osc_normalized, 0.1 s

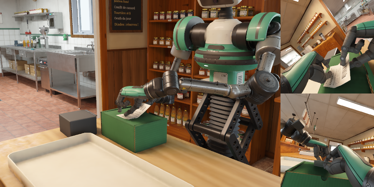R 516 -21 125, 83 36 -43, 53 -26 81, 0, tips 16 40 124, 18 54 126, 7 45 63, -10 43 56, -22 41 51. L 597 -24 114, 19 -43 -88, -36 81 -47, 3, tips 15 -35 123, 15 -62 125, 6 -43 75, -9 -40 66, -21 -39 60. Base. Camera 1178 752 403, -63 -74 -22, -76 65 0

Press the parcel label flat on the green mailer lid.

[0.000, 0.000, 0.000, 0.000, 0.000, 0.000, 0.94, 0.000, -0.023, 0.000, -0.003, 0.010, 0.000, 0.000, 0.000, 0.021, 0.001, -0.008, 0.012, -0.001, -0.004, 0.008, 0.000, 0.000, 0.000, 0.000, 0.000, 0.000, 0.65, 0.001, 0.007, 0.001, 0.000, 0.000, 0.000, 0.000, 0.000, 0.000, 0.000, 0.000, 0.000, 0.000, 0.000, 0.000, 0.000, 0.000, 0.000]
